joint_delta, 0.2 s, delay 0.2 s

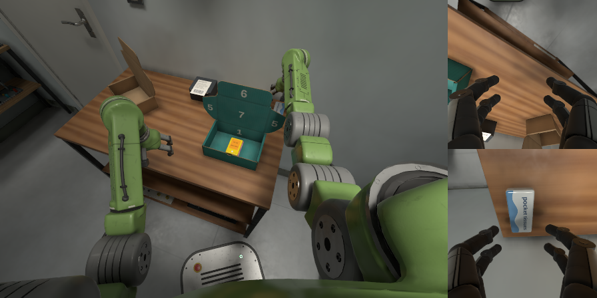R joints 19 48 25 27 25 -96 -47, 724 -442 877, 29 -18 -94, 54 84 0, 77, tips 18 -47 147, 18 47 146, -18 47 147, -18 -46 147. L joints -8 -30 93 60 51 -139 -31, 501 149 932, 26 0 -97, 2 100 1, 78, tips 18 47 146, 18 -47 146, -18 -47 146, -18 47 146. Torso joints 641. Base. Head -12 56. Camera 102 -16 1476, 54 -12 -83, -21 -98 0

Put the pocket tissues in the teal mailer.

R499545438452497521501468t500518500i500483500m500483500r500517500 L500501500499500500500501t500500500i500500500m500500500r500500500 B500500500
